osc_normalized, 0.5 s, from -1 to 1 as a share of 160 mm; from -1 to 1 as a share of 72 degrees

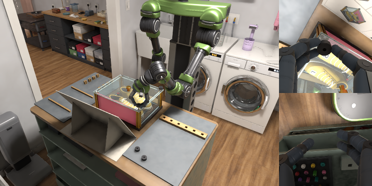R 186 -284 548, 0 0 -100, 0 100 0, 42, tips 0 -30 145, 12 29 147, -12 29 147. L 648 87 1047, 6 -11 -99, 49 -86 13, 19, tips 0 18 145, 12 -17 146, -12 -18 147. Base. Camera 1413 647 1748, -68 -49 -55, -59 81 0

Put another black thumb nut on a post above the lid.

[0.000, 0.000, 0.000, 0.000, 0.000, 0.000, 0.34, 0.000, 0.000, 0.000, 0.000, 0.000, 0.000, 0.000, 0.000, 0.000, -0.002, 0.000, -0.059, 0.000, 0.000, 0.000, 0.94, 0.000, 0.000, 0.000, 0.000, 0.000, 0.000, 0.000, 0.000, 0.000, 0.000, 0.000, 0.000]
